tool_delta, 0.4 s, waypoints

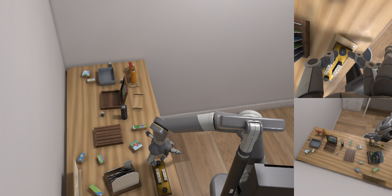R 73 1373 912, 0 100 0, 81 0 59, 29, tips 0 -27 176, 30 123 159, 0 25 178, -30 118 163. Base. Camera 1433, 1 71 71, 100 -1 0

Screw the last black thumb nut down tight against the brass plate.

R500499501500500407501t500500500i500502499m500499500r500506494 B500500500
